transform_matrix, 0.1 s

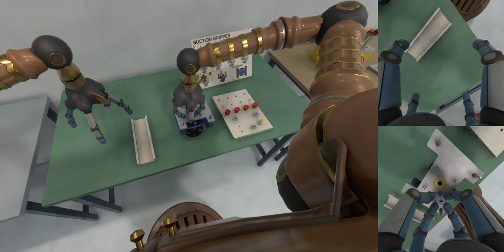R 534 -188 171, 0 0 -100, -98 20 0, 24, tips 0 -22 178, 22 0 178, 0 22 178, -22 -1 178. L 593 168 244, 0 0 -100, -100 6 0, 195, tips 0 110 179, 110 0 179, 0 -110 179, -109 0 179. Camera 104 -25 768, 52 -20 -83, -35 -94 0
right matrix: -0.200 -0.980 0.003 0.534 -0.980 0.200 0.003 -0.188 -0.003 -0.003 -1.000 0.171; gripper: 0.024; thumb: 0.000 -0.022 0.178; index: 0.022 0.000 0.178; middle: 0.000 0.022 0.178; ring: -0.022 -0.001 0.178
left matrix: -0.056 -0.998 0.000 0.593 -0.998 0.056 -0.001 0.168 0.001 0.000 -1.000 0.244; gripper: 0.195; thumb: 0.000 0.110 0.179; index: 0.110 0.000 0.179; middle: 0.000 -0.110 0.179; ring: -0.109 0.000 0.179

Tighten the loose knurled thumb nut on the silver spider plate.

right matrix: -0.105 -0.994 0.002 0.534 -0.994 0.105 0.003 -0.187 -0.003 -0.002 -1.000 0.179; gripper: 0.019; thumb: 0.000 -0.019 0.179; index: 0.021 0.000 0.179; middle: 0.000 0.019 0.179; ring: -0.020 0.000 0.179
left thumb: 0.000 0.109 0.179; index: 0.109 0.000 0.179; ring: -0.109 0.000 0.180
